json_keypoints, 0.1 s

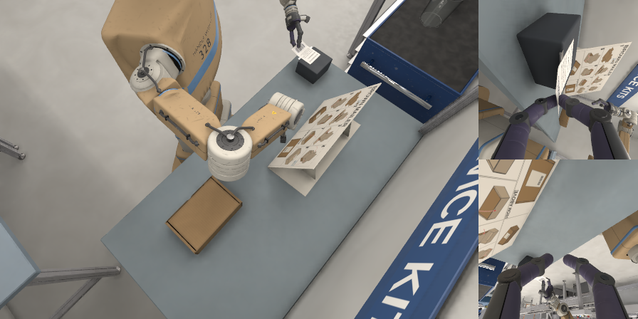R 376 -152 207, -3 50 -87, -100 -6 0, 13, tips 0 -15 146, 0 15 147. L 421 301 85, 32 -89 -31, 31 -22 93, 0, tips 0 6 145, 0 -5 146. Base. Camera 314 -658 1049, -7 35 -93, 99 16 -1
{"right": {"points": [378.9, -211.7, 311.5, 392.1, -151.1, 207.5, 358.9, -153.0, 207.4], "thumb": [0.0, -15.2, 146.3], "index": [0.0, 14.6, 146.8]}, "left": {"points": [382.3, 408.3, 122.7, 423.6, 298.9, 94.2, 417.4, 303.2, 75.7], "thumb": [0.0, 6.5, 145.3], "index": [0.0, -4.8, 145.9]}, "base": [0.0, 0.0, 0.000]}

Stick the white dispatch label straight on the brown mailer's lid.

{"right": {"points": [379.4, -212.1, 311.3, 392.7, -151.5, 207.3, 359.2, -153.4, 207.2], "thumb": [0.0, -15.5, 146.5], "index": [0.0, 14.8, 146.1]}, "left": {"points": [360.2, 423.3, 140.4, 401.0, 313.6, 112.1, 394.8, 317.9, 93.6], "thumb": [0.0, -7.8, 137.8], "index": [0.0, 17.4, 132.9]}, "base": [0.1, 0.0, 0.000]}
